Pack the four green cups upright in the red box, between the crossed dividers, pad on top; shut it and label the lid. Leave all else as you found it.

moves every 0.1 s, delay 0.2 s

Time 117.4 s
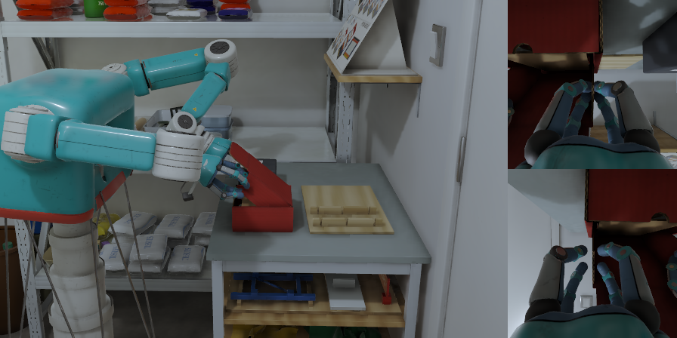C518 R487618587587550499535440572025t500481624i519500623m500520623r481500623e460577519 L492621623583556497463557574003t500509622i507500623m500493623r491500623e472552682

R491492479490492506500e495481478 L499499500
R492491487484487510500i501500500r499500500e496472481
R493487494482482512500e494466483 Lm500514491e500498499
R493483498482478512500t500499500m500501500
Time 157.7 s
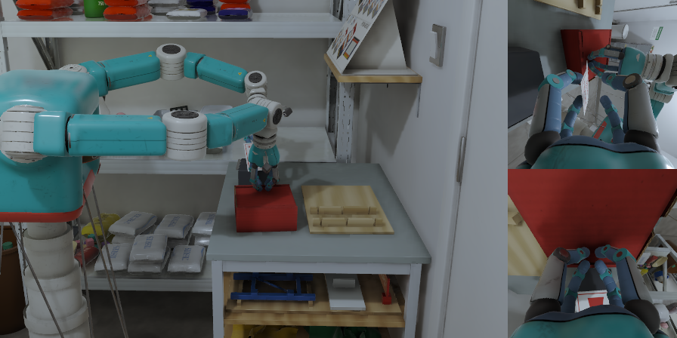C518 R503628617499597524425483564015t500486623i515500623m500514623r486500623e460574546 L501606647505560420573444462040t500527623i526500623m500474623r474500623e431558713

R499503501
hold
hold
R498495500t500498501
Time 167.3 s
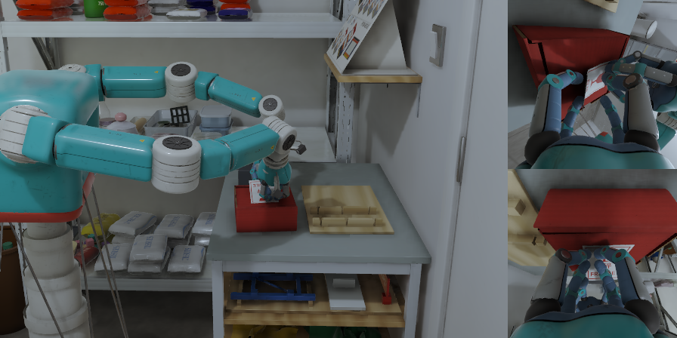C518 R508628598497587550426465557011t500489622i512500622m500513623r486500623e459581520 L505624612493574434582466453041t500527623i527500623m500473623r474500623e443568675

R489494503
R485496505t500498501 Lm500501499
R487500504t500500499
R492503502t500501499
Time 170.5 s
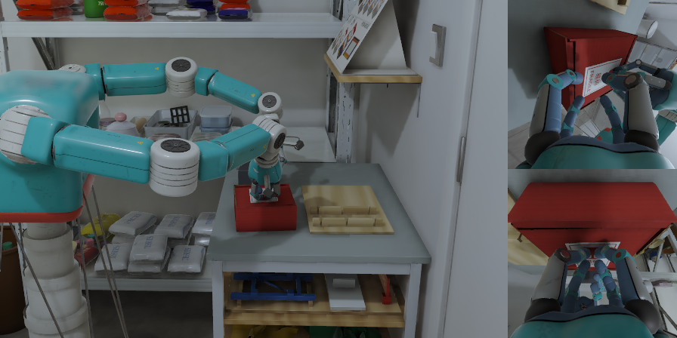C518 R502628600497587550426465557013t500487623i514500623m500513623r486500623e458582517 L505624622493574434582466453041t500527623i527500623m500473624r474500623e443566683

hold
Rt500487504
Ri505500502
L500500499
hold
Ri504500502
hold
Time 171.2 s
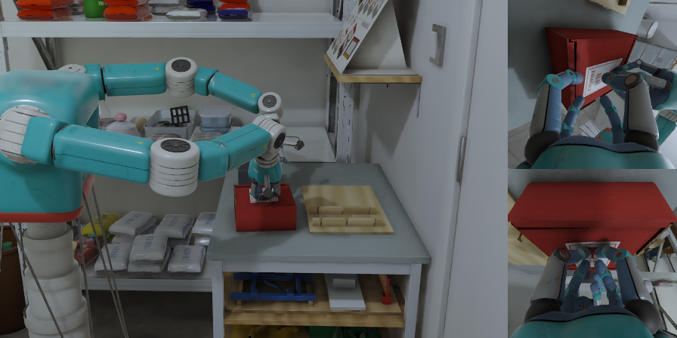C518 R502628600497587550426465557014t500486623i514500623m500513623r486500623e458582517 L505624622493574434582466453041t500527623i527500623m500473624r474500623e443566683

hold
R500499499e500494499 L500494506
R499493500498500500500i504500501e501491501 L500488513
R494493508494500500500t500490504i502500500 L499484517
R489497517490500499500t500496502i497500499 L497484517
R487500521488499499500t500501500 L498483521
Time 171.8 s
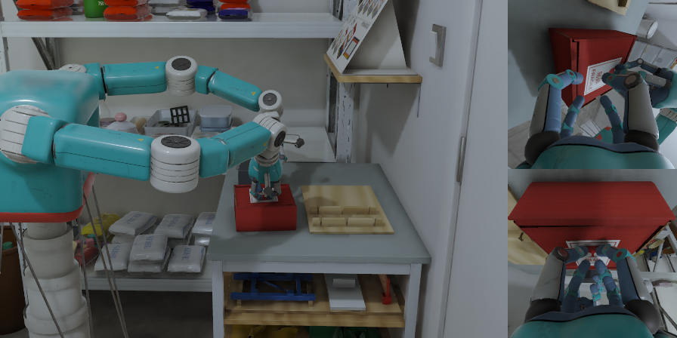C518 R503627600497587549426465557020t500480625i517500625m500513623r486500623e459580517 L505622625493574434582466454041t500527623i527500623m500473624r474500623e442564685

R489502518489499500500t500504499i497500499 L499482525
R493505511494500500500t500505499i498500499 L499481529
R497507504498500500500t500506498 L499480530
R498506500t500505498 L500483526
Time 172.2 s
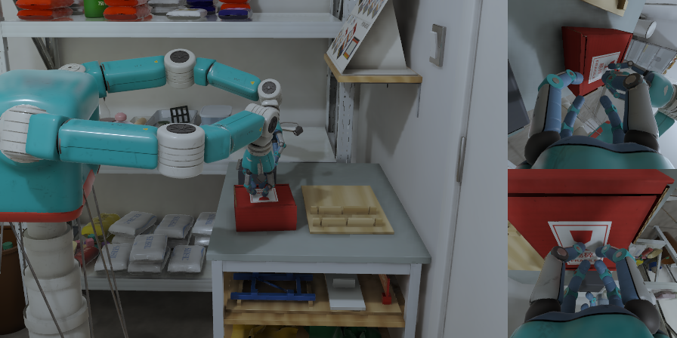C518 R498627607497594535425475561022t500478626i515500624m500513623r486500623e460576527 L505615634493574434582466454041t500527623i527500623m500473624r474500623e440560691

Rt500503499 L500487520
R500499500t500501500 L500492511
R503493500 L499496504
R511493501
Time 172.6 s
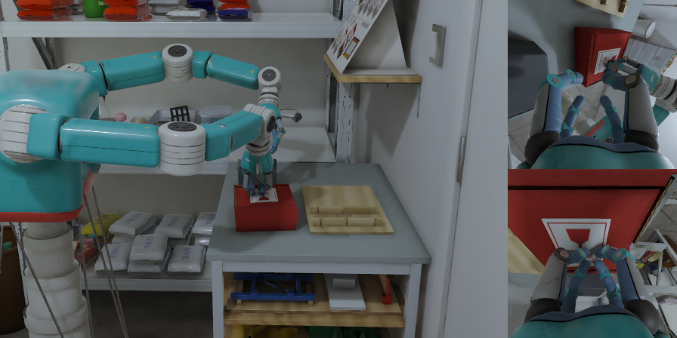C518 R498628608498594533425477562013t500487623i514500623m500513623r486500623e461576529 L505608646493574434582466454041t500527623i527500623m500473624r474500623e438556697

R518496501
R518499501
R514501501
R508503500
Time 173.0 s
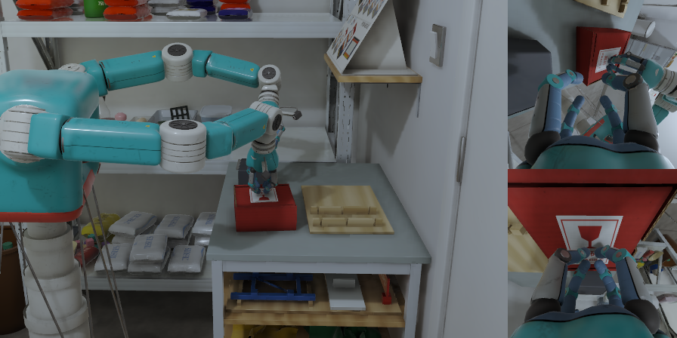C518 R502627608497594533425476562014t500486624i514500623m500513623r486500623e461575532 L505608646493574434582466454041t500527623i527500623m500473624r474500623e438556697

R503505500
R500504500
R499502501
R498498502 L500499500
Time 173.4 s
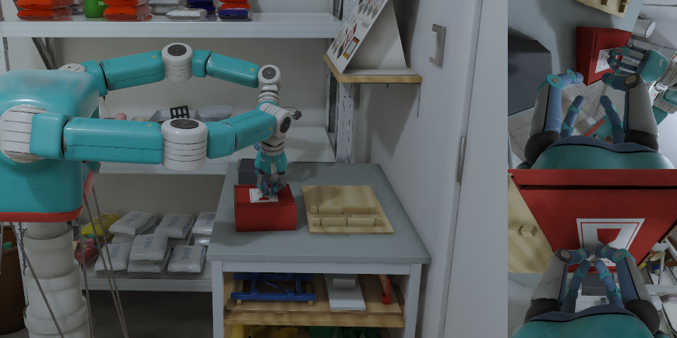C518 R507628609498594533425476561012t500488623i514500623m500513623r486500623e461576536 L505608646493574434582466453041t500527623i527500623m500473624r474500623e438556697

R498494505
R498493512t500498501
R498495519t500499500
R498499520
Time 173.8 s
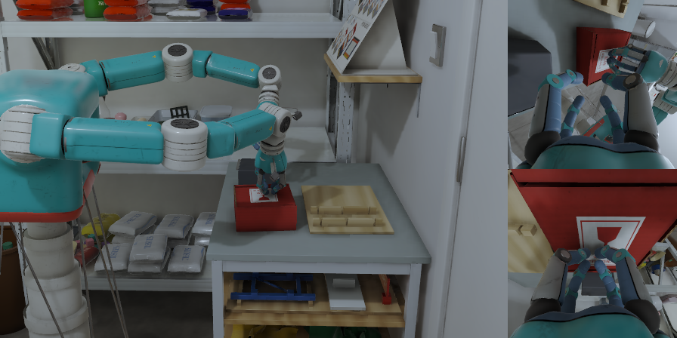C518 R506627609497594533425476562013t500486623i514500623m500513623r486500623e461576537 L505608646493574434582466454041t500527623i527500623m500473624r474500623e438557697

R498502516t500500499
R499504508
R499505502
R499504500
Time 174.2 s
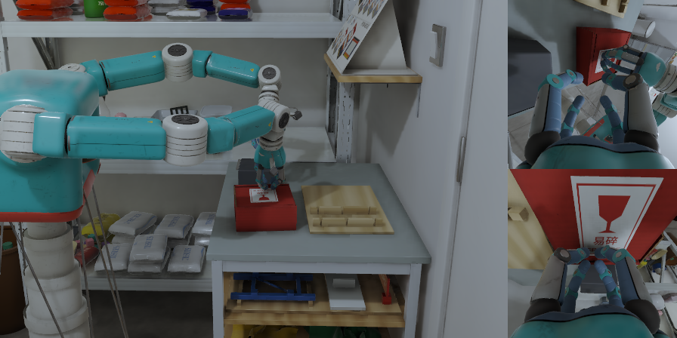C518 R506627617497594533425476561014t500486623i514500623m500513623r486500623e460576544 L505608646493574434582466454041t500527623i527500623m500473624r474500623e438557697

R498502500t500499501
R497497500
R494493499t500499502e501493493
R487493499e502494488
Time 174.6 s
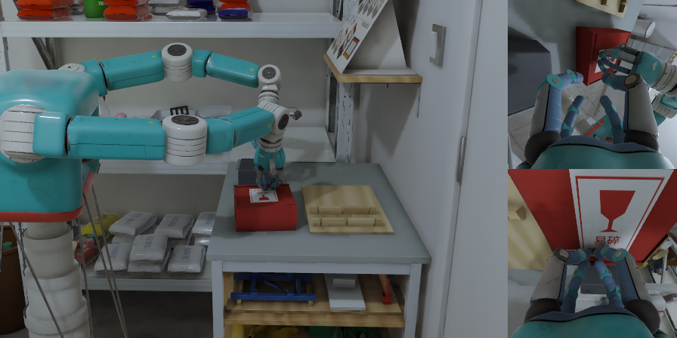C518 R506628618498594533425477562013t500487622i513500623m500513623r486500623e460576545 L505608646493574434582466454041t500527623i527500623m500473624r474500623e438556697

R480496498
R480500498
R484501499t500500499
R490504500
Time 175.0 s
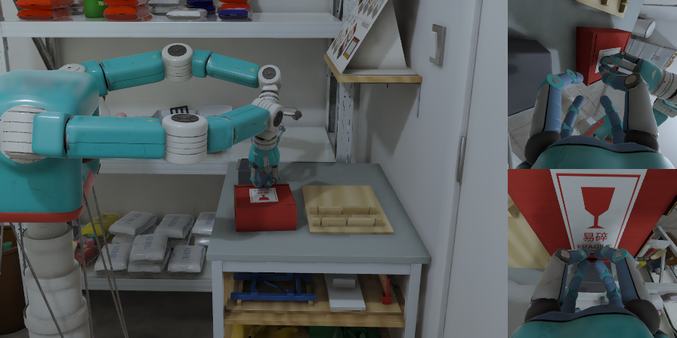C518 R500627617498594533425476562014t500486624i513500623m500513623r486500623e461575539 L505608646493574434582466454041t500527623i527500623m500473624r474500623e438557697

R496506499
hold
R499501500t500499501
R499496500
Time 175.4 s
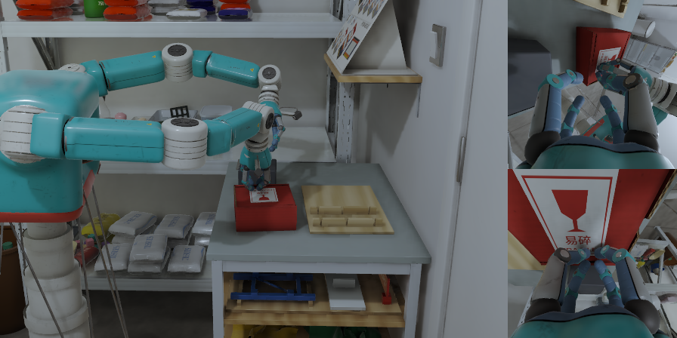C518 R497628617498594533425476562012t500488622i513500623m500513623r486500623e461576537 L505608646493574434582466454041t500527623i527500623m500473624r474500623e438557697

R499490499
R497482496
R494477492
R494477491
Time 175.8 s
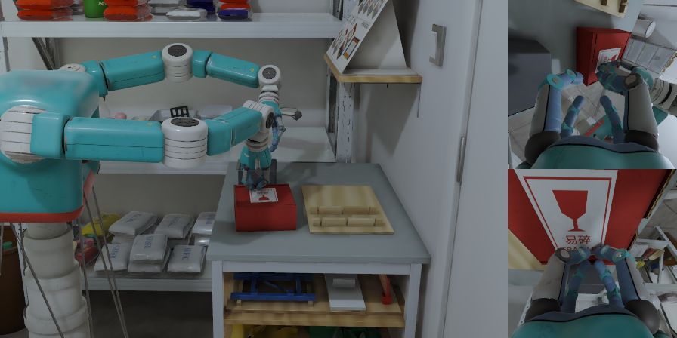C518 R497626617498594533425476562014t500486623i513500623m500513623r486500623e461574536 L505608646493574434582466454041t500527623i527500623m500473624r474500623e438557697

R495481492
R497488496
R498495499
hold
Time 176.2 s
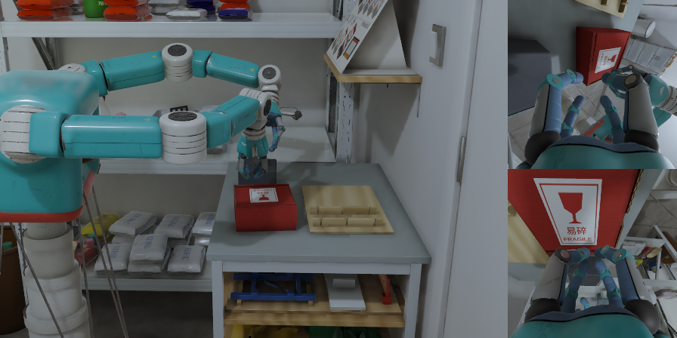C518 R495619613498594533425476562014t500486623i513500623m500513623r486500623e461571532 L505608646493574434582466454041t500527623i527500623m500473624r474500623e438557697

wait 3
L499498500
L498498500
hold
R499498500
hold
